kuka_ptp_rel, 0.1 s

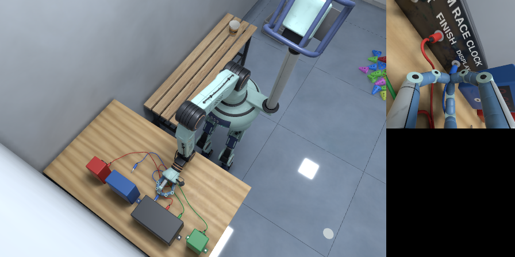R joints 2 63 113 -1 -71 60, 613 -21 45, 94 -2 -35, 16 -87 47, 2, tips 0 -10 133, 7 3 134, -8 4 133. Torso joints 309. Base. Camera 861 333 1551, -39 -25 -89, -57 82 2

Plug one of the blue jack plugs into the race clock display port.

PTP_REL {A1 -0.05, A2 0.05, A3 -0.55, A4 0.05, A5 0.52, A6 0.01}
GRIP(0.0)
SET_thumb({thumb_x 0.0, thumb_y 0.7, thumb_z -0.9})
SET_index({index_x -1.0, index_y -1.1, index_z -1.3})
SET_middle({middle_x 1.1, middle_y -0.5, middle_z -1.3})
